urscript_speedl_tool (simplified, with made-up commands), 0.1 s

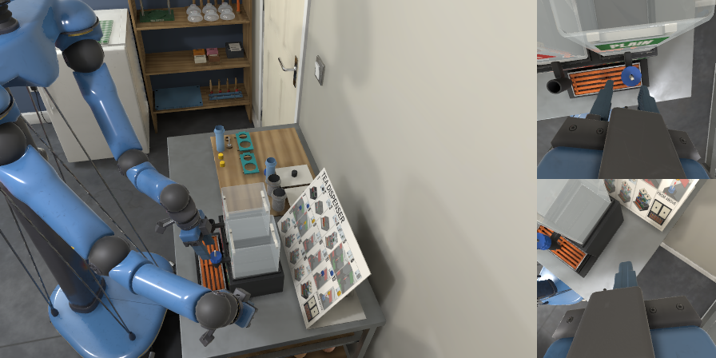R -26 995 537, 31 82 48, 84 0 -54, 0. L -155 1011 733, 31 95 -4, -10 -1 -99, 44. Base. Camera 1194, 2 70 72, 100 -3 0

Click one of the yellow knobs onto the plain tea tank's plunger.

right: speedl(in_tool([0.000, 0.000, 0.000, 0.00, 0.00, 0.00]), a=5)
right: rq_move(255)
left: speedl(in_tool([-0.089, -0.183, -0.080, 0.00, 0.00, 0.00]), a=5)
left: rq_move(158)
set_base([0.000, 0.000, 0.00])
